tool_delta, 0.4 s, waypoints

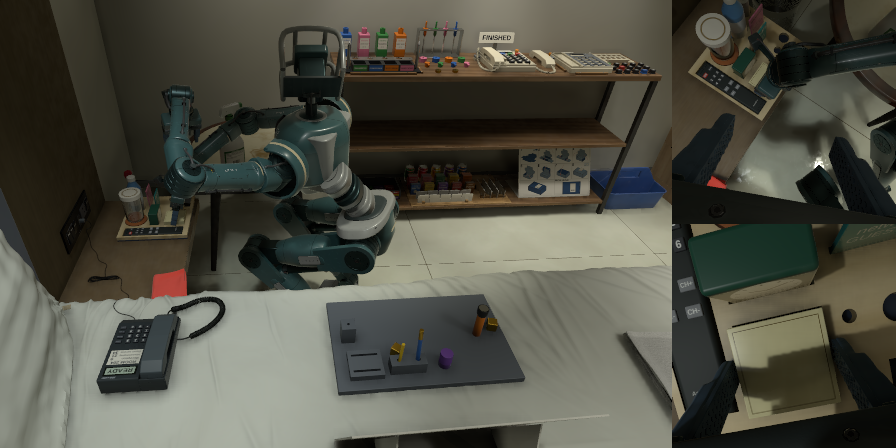R -572 1115 1562, -27 96 -3, -11 0 99, 79. L -467 737 1449, -22 88 41, 88 0 47, 81. Base. Camera 1547, 2 59 81, 100 -4 0

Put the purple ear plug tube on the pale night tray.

R501500496500500500500 L500500500 B500500500
